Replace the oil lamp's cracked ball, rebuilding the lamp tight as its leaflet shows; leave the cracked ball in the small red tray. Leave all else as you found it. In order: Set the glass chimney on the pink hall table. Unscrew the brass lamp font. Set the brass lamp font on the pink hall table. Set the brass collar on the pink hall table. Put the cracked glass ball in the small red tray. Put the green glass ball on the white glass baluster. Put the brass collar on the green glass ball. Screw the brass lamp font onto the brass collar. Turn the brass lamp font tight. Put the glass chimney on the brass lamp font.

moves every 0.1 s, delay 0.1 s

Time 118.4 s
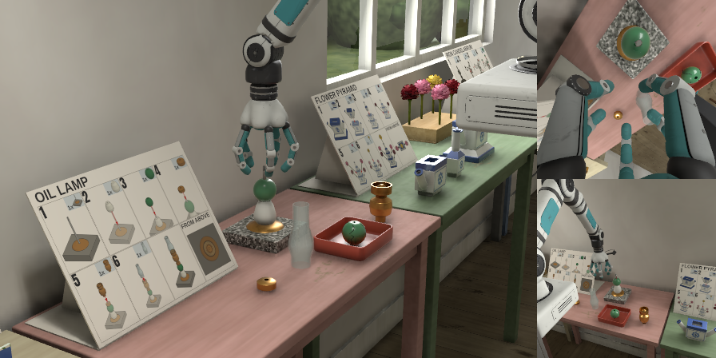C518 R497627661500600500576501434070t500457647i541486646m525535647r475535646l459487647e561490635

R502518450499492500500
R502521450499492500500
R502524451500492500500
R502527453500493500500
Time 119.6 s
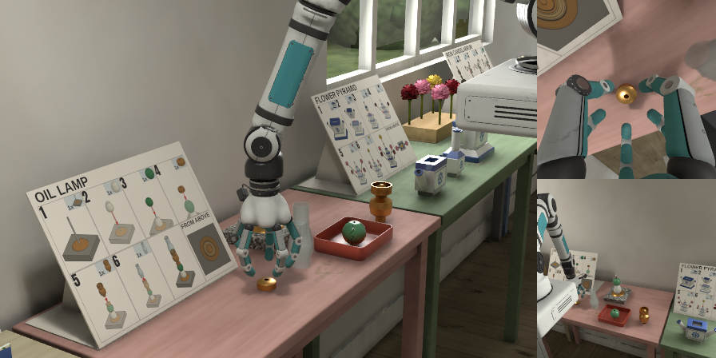C518 R498664616501600500590499457070t500457647i541486646m525535647r475535646l459487647e545510612

R501500501
hold
hold
R501503501t500504500i497501501m498496500r502498501l504501500
R501507501t500506500i496502501m497495500r502497501l505502500
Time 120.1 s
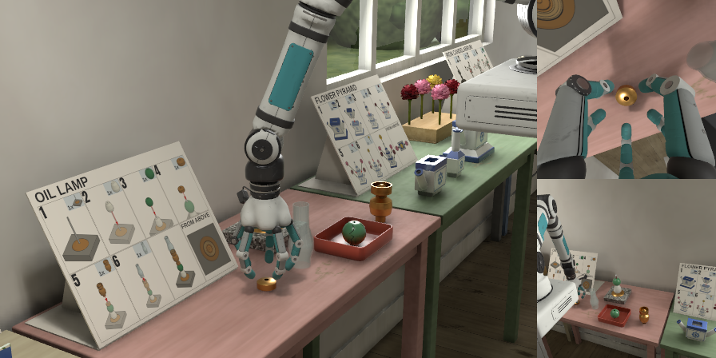C518 R498665616500600500590500457070t500457647i541486646m525535647r475535646l459487647e544512612

R501512501i496502500r503497500l505502500
R500514501t500506500i494502500m497495500r503496500l505502500
R501514501t500506500i494502500m497495500r503495500l505502500
R502512500t500506500i495502500m497496500r503496500l505502500
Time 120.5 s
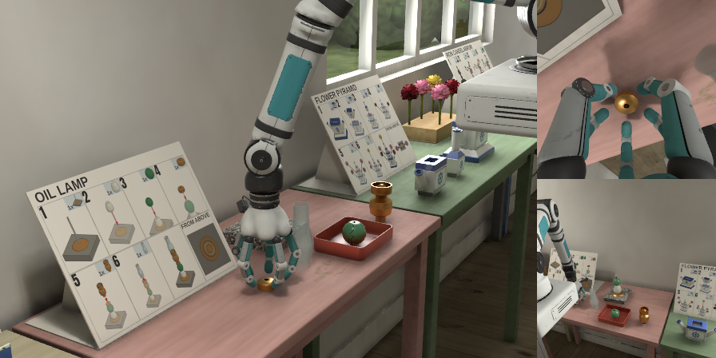C518 R497670617501600500590500457059t500463647i536488647m522530647r477532647l464488647e543516612

R502508500t500506500i494502500m496496500r503496500l505502500
R501503500t500506500i494502500m496496500r503496500l505502500
Rt500506500i494502500m497495500r503496500l506502500
Rt500506500i494502500m497495500r503496500l506501500
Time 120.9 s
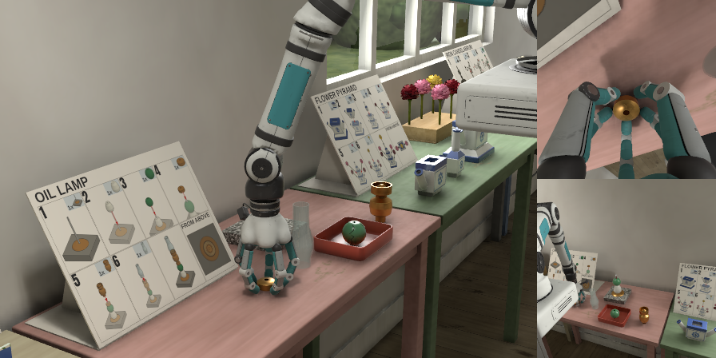C518 R497674617500600500590500457044t500472647i529491647m517525647r481526647l471491647e542520613

Rt500506500i494502500m497495500r503496500l506501500
Rt500506500i494502500m496495500r503496500l506502500
Rt500500499i494502499m499499499r501499499l501501499
Rt500505497i494502497m496494497r504495497l506502497
